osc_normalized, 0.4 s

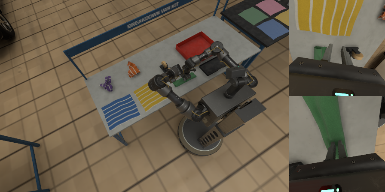R 482 15 28, -1 0 -100, -100 3 1, 10. L 514 207 146, 37 1 -93, 93 1 37, 28. Base. Camera -134 696 1407, 43 -15 -89, -48 -87 -9

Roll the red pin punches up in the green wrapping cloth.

[0.067, -0.004, 0.000, 0.000, 0.000, 0.000, 0.82, 0.000, 0.000, 0.000, 0.000, 0.000, 0.000, 0.49, 0.000, 0.000, 0.000]
